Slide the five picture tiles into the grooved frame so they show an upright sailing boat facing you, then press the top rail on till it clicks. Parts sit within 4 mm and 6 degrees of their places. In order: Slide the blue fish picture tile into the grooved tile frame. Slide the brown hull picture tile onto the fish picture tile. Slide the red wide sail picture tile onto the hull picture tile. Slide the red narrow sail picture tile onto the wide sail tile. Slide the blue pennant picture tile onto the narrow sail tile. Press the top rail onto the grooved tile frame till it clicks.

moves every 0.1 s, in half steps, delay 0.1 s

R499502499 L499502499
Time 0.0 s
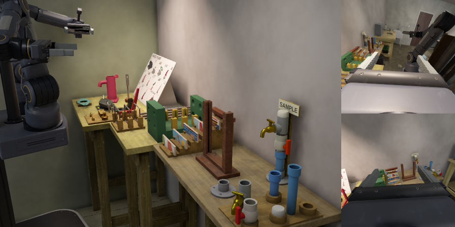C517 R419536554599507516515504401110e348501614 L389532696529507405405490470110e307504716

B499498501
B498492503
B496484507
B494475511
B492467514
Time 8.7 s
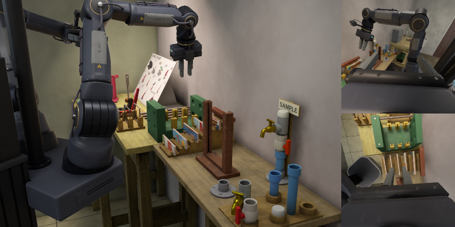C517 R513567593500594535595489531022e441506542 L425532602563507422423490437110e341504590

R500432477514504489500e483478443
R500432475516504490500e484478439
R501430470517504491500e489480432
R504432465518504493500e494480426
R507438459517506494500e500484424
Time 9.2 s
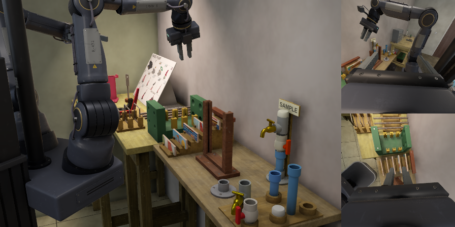C517 R513549588509588546594476526022e437500526 L425532602563507422423490437110e341504590

R511446458517506497500e507488422
R514454458518506499500e517492421
R520466458518506501500e524494422
R524478459517506506500e535498425
R530492465516504507500e545502429
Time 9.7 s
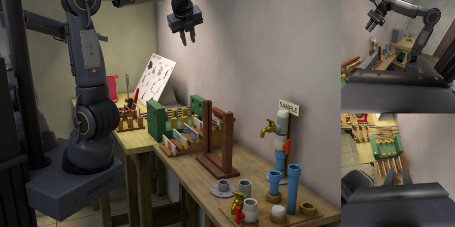C517 R516535577514579560594471516022e439497505 L425532602563507422423490437110e341504590

R531508472513504510500e552508439
R533522479510504513500e561510445
R533536490506502514500e566514456
R528550503503500514500e569516470
R525562511499498516500e572518482
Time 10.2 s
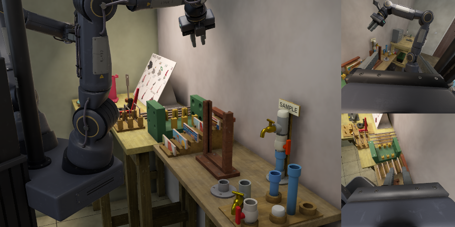C517 R525537571509574567597479510022e454499489 L425532602563507422423490437110e341504590

R518570521496498516500
R513578530493496516500
R506584537490494513500e566520518
R499588541487494510500e557516534
R487590547484492507500e550516544
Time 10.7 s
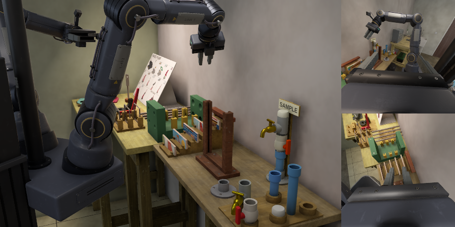C517 R530556577496577564599493514022e473504489 L425532602563507422423490437110e341504590

R482592547482492507500e548518548
R477582542482492504500e537514551
R473578541482490501500e530512555
R472576540482490499500e523512559
R470572535483490497500e516512558
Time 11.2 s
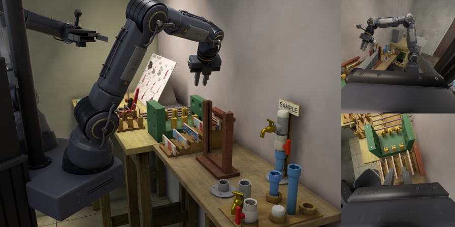C517 R526579590488586550598502522022e485508502 L425532602563507422423490437110e341504590

R470566530483490497500e509510557
R472560525483492494500e504508555
R475550523484492493500e500506551
R476542518487492493500e496504544
R479536516489492494500e494504540
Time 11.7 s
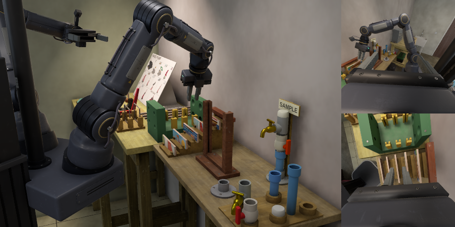C517 R519596598487593535596502530022e487511516 L425532602563507422423490437110e341504590

R482532513492494494500e494504534
R487524510493496496500e494504525
R490518504493496496500e494502520
R493510501e494500511
R494506500
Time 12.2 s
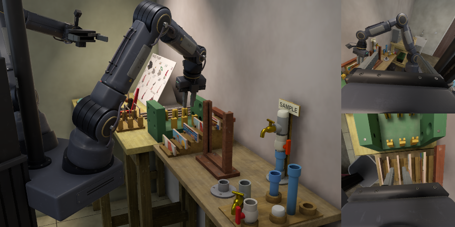C517 R515603601490596526594501534022e486512525 L425532602563507422423490437110e341504590

hold
hold
R500516500
R499532501
R497548500
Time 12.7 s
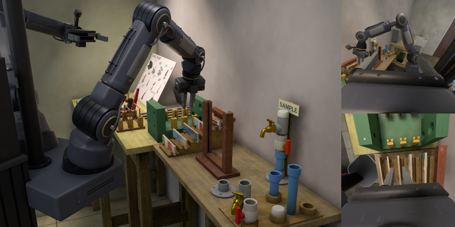C517 R514605602490596526594500535022e486513526 L425532602563507422423490437110e341504590

R497558500
R499566499
R499564499501498499500
R499554499
R499544499
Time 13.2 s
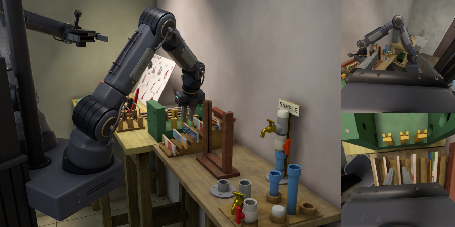C517 R514619602490596526594500535022e490517531 L425532602563507422423490437110e341504590

R499534499
R499528499
R499518499
hold
hold
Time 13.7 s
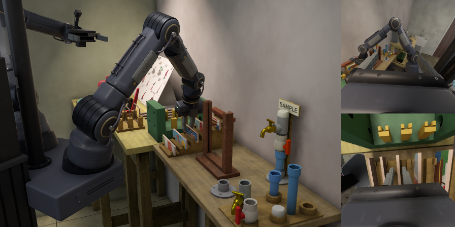C517 R514628602490596526593500536022e492521534 L425532602563507422423490437110e341504590

R499500499499500499485
hold
hold
hold
hold
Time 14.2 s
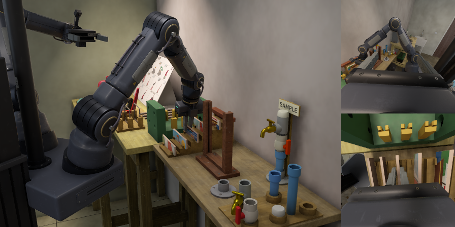C517 R514628602491596526594499535007e492521535 L425532602563507422423490437110e341504590

hold
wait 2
R499484499
R499464499
R499440499
R500420497
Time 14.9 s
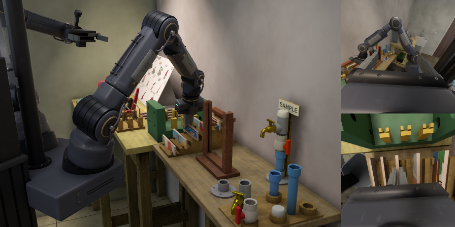C517 R514624602491596525594500535007e491519533 L425532602563507422423490437110e341504590

R501402499
R500394500
R503388500e479474462
R504388496
R513392482
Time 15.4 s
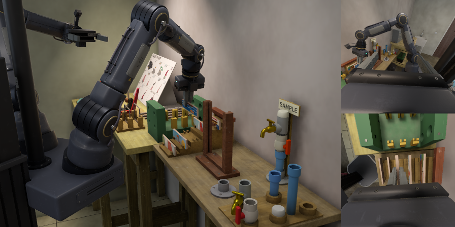C517 R514599602491596526593499536007e484511525 L425532602563507422423490437110e341504590

R521400465
R531424438
R537448415
R542474401
R541490397
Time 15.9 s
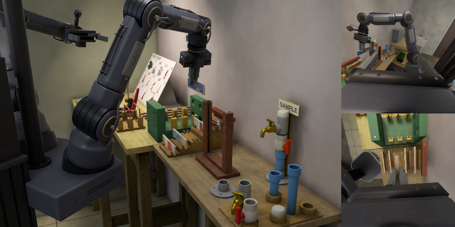C517 R521576590491596526593499535007e480506513 L425532602563507422423490437110e341504590

R541502394
R539504398
R537512409
R531518421
R521524442
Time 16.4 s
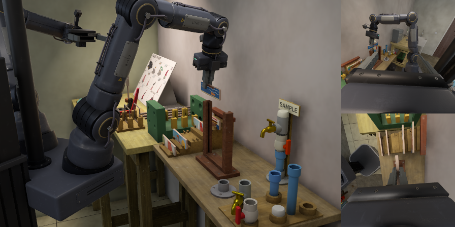C517 R532576564491596526593499535007e477504501 L425532602563507422423490437110e341504590

R513524462
R506516480
hold
R499500499
hold
hold
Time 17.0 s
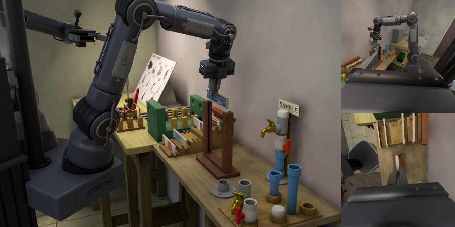C517 R535580555491596525593500536007e477505499 L425532602563507422423490437110e341504590

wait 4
R500510497501500501500
R500522497
R500532497
R500538497
R500554497
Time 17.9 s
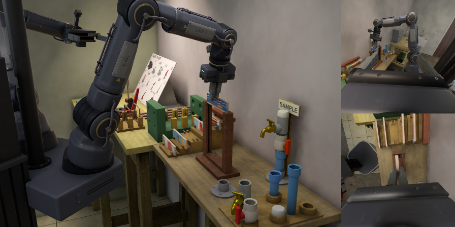C517 R536584555490596526593500536007e478505500 L425532602563507422423490437110e341504590

R500566497500502497500
R500576497503502489500
R500578497508500477500
R501578499511500472500
R503580500511500469500
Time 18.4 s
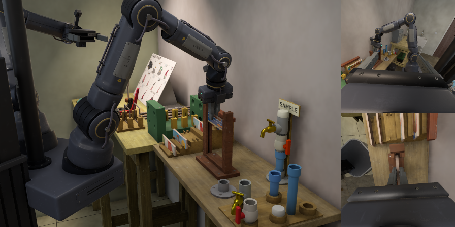C517 R536603555500595530593489535008e480506501 L425532602563507422423490437110e341504590

R503582500511500469500
R503580500511498469500
R503580497507498479508
R503578497503500489508
R501564499
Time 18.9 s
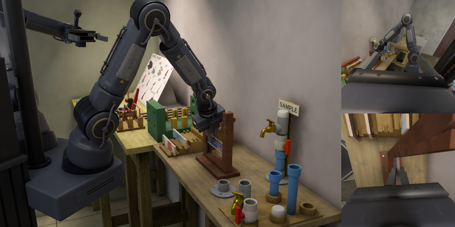C517 R536624555519591537589468533011e486509503 L425532602563507422423490437110e341504590

R501544499501500496508
R501524499
R501514499500498497514
hold
R499502499501500499500
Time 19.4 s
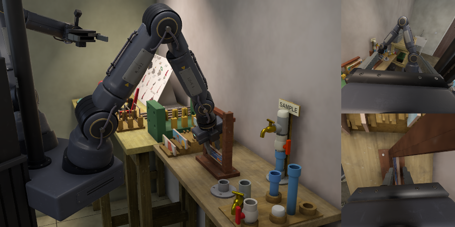C517 R536633555521591537588466533026e494514504 L425532602563507422423490437110e341504590

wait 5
R497502500
hold
hold
hold
R499484499
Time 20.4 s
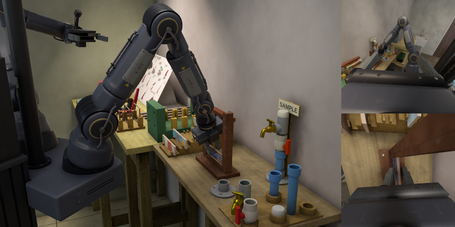C517 R536633555521590538588466533026e494514504 L425532602563507422423490437110e341504590

R499462499
R500432500
R497412500500500503500
R497400500497500511500
R499394499493500521500
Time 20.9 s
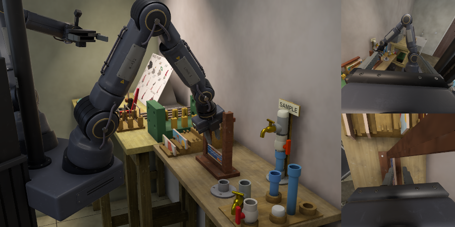C517 R536620556520590538588466533026e484508502 L425532602563507422423490437110e341504590

R499390496489500525500
R496392499489500528500
R496396510489500531500
R496402530489502531497
R497426562493500521500e528512534
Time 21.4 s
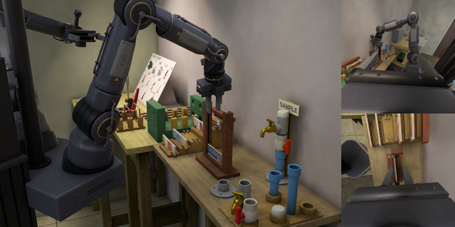C517 R536591556499595530593490534026e476504499 L425532602563507422423490437110e341504590

R499454589501500510496e531516542
R499480606
R499494612504500501500
R499502612504498501500
R499504612504498501500
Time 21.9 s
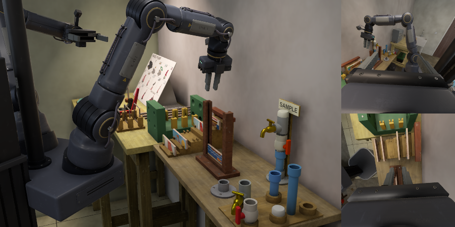C517 R536579579490595528594500534022e484508512 L425532602563507422423490437110e341504590

R497514610506500500500
R499530603507502501500
R500556588
R501580566503500500500
R499590538
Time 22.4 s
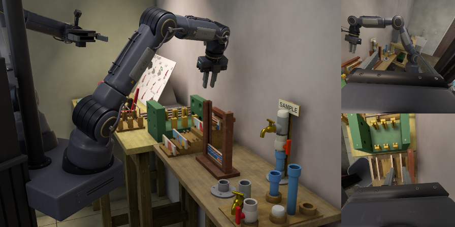C517 R536586607488594532594501534022e491518531 L425532602563507422423490437110e341504590

R499592518
R500572503
R499552499
R497526497
R499510499
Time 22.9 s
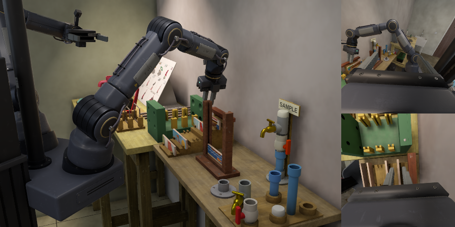C517 R536605613488594532594500534022e495524537 L425532602563507422423490437110e341504589

hold
R500500497
hold
hold
hold
R500500497
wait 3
R499516496
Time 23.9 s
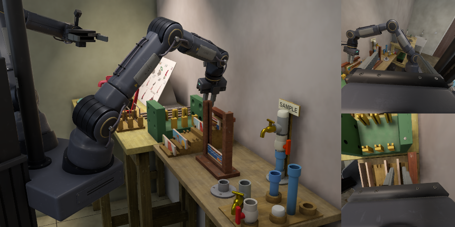C517 R536606612488594532594500534022e495525537 L425532602563507422423490437110e341504590

R499530496
R500540497500498500500
R500540497
R500536497
R499528499
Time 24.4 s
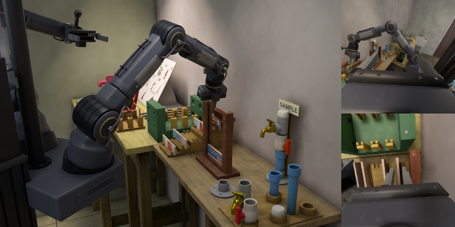C517 R536615612488594532594500535022e497527539 L425532602563507422423490437110e341504590

R499518499
hold
hold
R499500499500500500485
hold
hold
